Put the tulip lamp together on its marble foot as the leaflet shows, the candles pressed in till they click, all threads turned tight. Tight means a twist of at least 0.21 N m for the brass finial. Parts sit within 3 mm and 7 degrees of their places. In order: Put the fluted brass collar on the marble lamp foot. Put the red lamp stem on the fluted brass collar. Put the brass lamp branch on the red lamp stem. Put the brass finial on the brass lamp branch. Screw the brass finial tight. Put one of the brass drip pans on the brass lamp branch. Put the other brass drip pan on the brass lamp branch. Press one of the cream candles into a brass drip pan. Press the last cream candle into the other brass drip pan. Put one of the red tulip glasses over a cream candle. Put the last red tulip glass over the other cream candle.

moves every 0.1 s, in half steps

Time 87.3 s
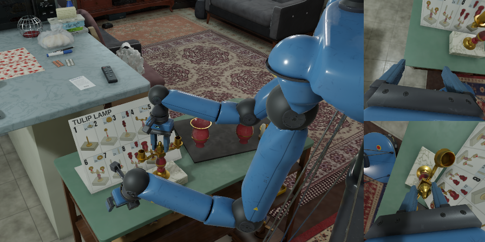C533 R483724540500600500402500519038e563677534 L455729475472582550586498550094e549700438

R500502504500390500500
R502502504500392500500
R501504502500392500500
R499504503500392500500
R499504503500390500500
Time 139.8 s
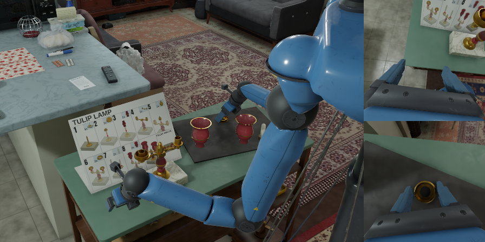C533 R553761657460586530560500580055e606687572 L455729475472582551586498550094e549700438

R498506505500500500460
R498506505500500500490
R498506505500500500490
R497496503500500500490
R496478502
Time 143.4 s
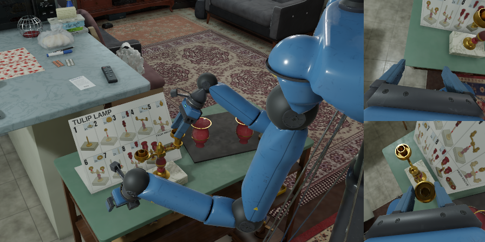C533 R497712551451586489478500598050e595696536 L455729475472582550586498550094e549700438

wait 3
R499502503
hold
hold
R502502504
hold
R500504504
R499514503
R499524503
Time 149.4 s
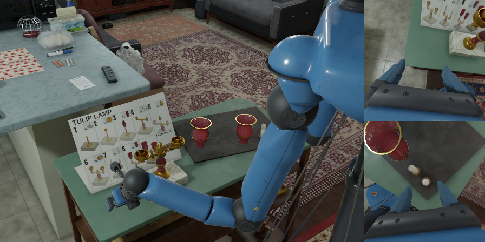C533 R614738618464593510529501596065e626701537 L455729475472582551586498550094e549700438

hold
R500504504
hold
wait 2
R494526507500500500477
R488546512
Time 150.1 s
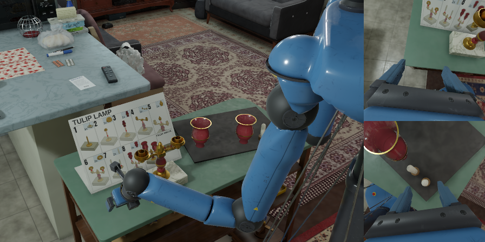C533 R614741618464593510529500596065e626701537 L455729475472582551586498550094e549700438

R484556512
R484556512
R485550509
R490538507502502499500
R494524505
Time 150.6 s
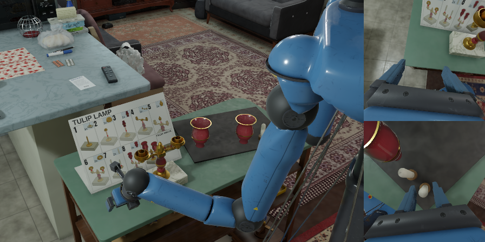C533 R610752620464593511530500596042e626701537 L455729475472582550586498550094e549700438

R497512503500500500500
R499506503
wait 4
R499506503500500500460
R499506503500500500460
R500506504500500500460
R500504504
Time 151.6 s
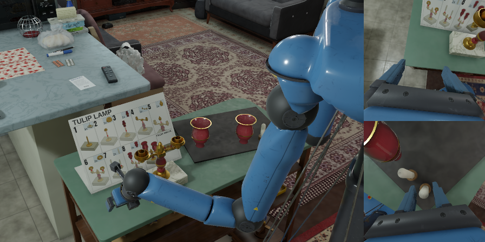C533 R610753620464593511529500596041e626701537 L455729475472582550586498550094e549700438

hold
R499504503500500500473
hold
hold
R500494504
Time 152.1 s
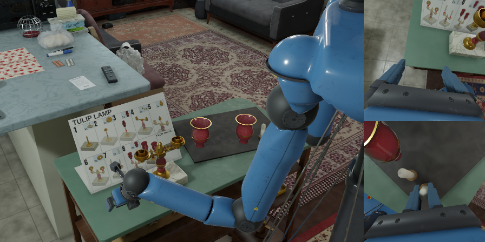C533 R610753620464593511529500596021e626701537 L455729475472582550586498550094e549700438

R500476504
R497460503
R494450501504498500500
R488438499512494501500
R479422497517492503500
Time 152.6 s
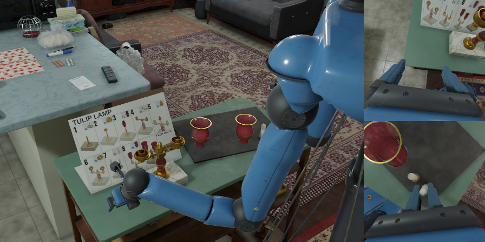C533 R608737620463592516527494596021e625702535 L455729475472582550586498550094e549700438

R470412492522490505500
R460410485522488505500
R450412481520488506500
R443420476519488507500
R433430469514486507500
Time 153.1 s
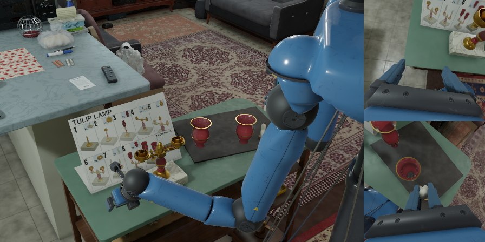C533 R595712614457585530517475595021e625702529 L455729475472582550586498550094e549700438

R424440465511486506500
R419452458508488507500
R413464454503488507500
R409476452501488506500
R408486450498488505500
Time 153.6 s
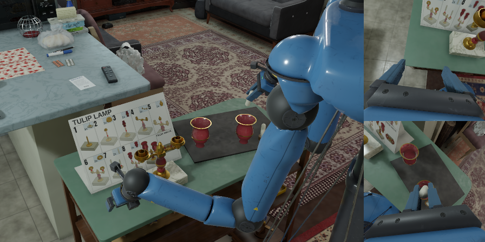C533 R571701601449581529508470595021e624702527 L455729475472582550586498550094e549700438

R408492450496488506500
R407494451494488505500
R406494449494488505500
R406494449494488505500
R406494449494488505500
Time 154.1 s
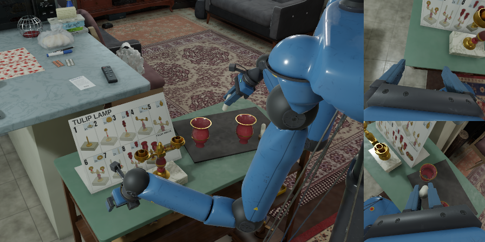C533 R546697586443580520498475597021e622702530 L455729475472582550586498550094e549700438

R406494449496488506500
R406494449496488506500
R406494449495488504500
R406494449494488505500
R406494449494488505500
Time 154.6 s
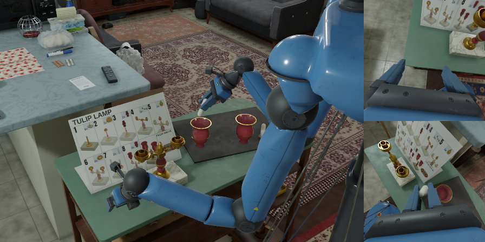C533 R520695571438578510489478597021e612701534 L455729475472582550586498550094e549700438

R405496447495488504500
R407498446495490503500
R409498445496490500500
R408502444496488495500
R411508442494488492500
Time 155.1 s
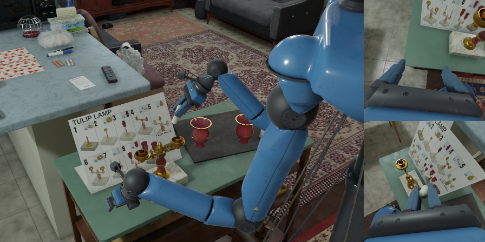C533 R495693555438579501478482596021e595696537 L455729475472582550586498550094e550700438

R413510441493488490500
R416514438495488485500
R420518436495488480500
R422522437494490477500
R426526435495490474500
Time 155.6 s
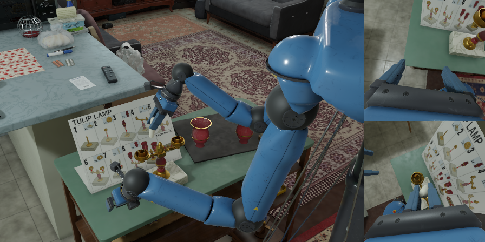C533 R473697537454588490466493594021e573686535 L455729475472582550586498550094e550700438

R436530443495490476500
R456534461496492482500
R475530479498496490500
R491518495
R499508503
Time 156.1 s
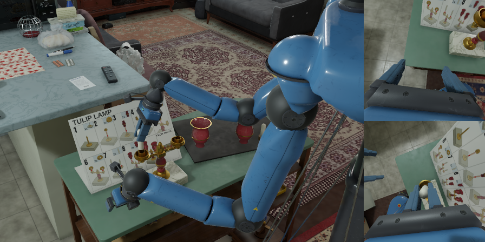C533 R464703529465593486461499592021e561676532 L455729475472582550586498550094e550700438

hold
hold
R499506503
hold
hold
hold
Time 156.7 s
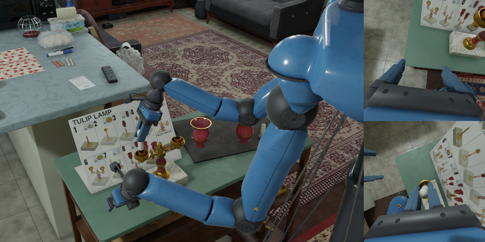C533 R464704529465593486461499592021e562676532 L455729475472582550586498550094e549700438

R499504503502500495500
R497508503506500489500
R496510502506500484500
R496510502506500484500
R496508502507500486500
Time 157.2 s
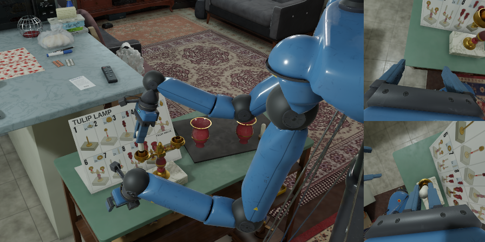C533 R463705529475596490461499592021e557671531 L455729475472582550586498550094e549700438

R499506503506500489500
R501508502
R501512502
R499510503
R497506503
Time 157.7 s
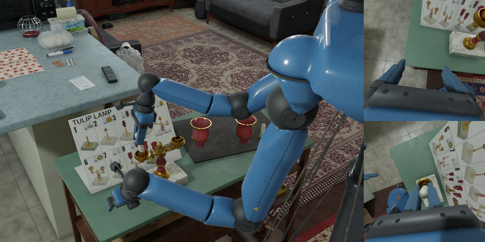C533 R463707528480598493461499592021e554668531 L455729475472582550586498550094e549700438

R496506502
R496506502498500501500
R501504502496500506500
R504504505493500514500
R508508507491500519500
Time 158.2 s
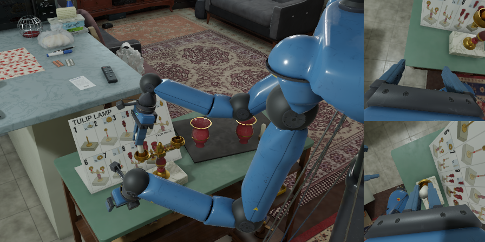C533 R463707528475596491461499592021e557671531 L455729475472582551586498550094e549700438

R510510507490500520500
R507508506493500514500
hold
hold
hold
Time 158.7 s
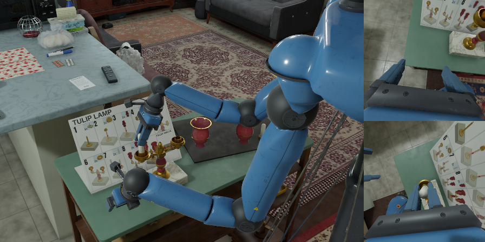C533 R464708529465593486461499592021e563677532 L455729475472582550586498550094e549700438

hold
R500514504
R500526504
R502528504
R501524502
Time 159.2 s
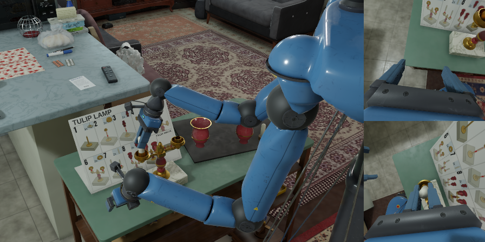C533 R464711529465593486461499592021e563678532 L455729475472582550586498550094e549700438

R501526502
R499532503
R502532504
R502532504
hold
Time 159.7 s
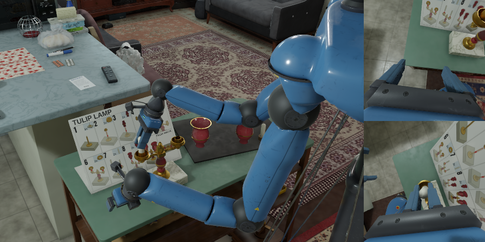C533 R464712529463592486461498592021e563678532 L456729475472582551586498550094e549700438

hold
R502522504
R502510504
R502504504
R501500502
R501498502
